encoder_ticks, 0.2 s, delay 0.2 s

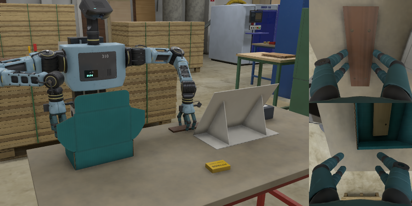R joints 67 78 -76 138 81 -88 59, 329 -251 925, 0 0 -100, 100 1 0, 74, tips 19 -45 131, 19 45 131, -19 45 131, -19 -45 131. L joints 94 103 -123 121 73 -66 -160, 299 429 814, 0 0 -100, 100 -3 0, 53, tips 19 34 131, 19 -35 131, -19 -35 131, -19 34 131. Torso joints 696. Base. Camera 1554 -426 1388, -85 44 -28, 46 89 0
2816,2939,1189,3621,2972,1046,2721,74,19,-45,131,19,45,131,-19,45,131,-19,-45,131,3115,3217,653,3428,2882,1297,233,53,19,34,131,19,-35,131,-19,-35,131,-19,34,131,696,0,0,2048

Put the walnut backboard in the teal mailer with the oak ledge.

2817,2936,1190,3620,2973,1044,2723,74,19,-45,131,19,45,131,-19,45,131,-19,-45,131,3130,3252,705,3462,2905,1231,218,38,19,24,129,19,-17,128,-19,-17,128,-19,17,128,696,0,0,2048
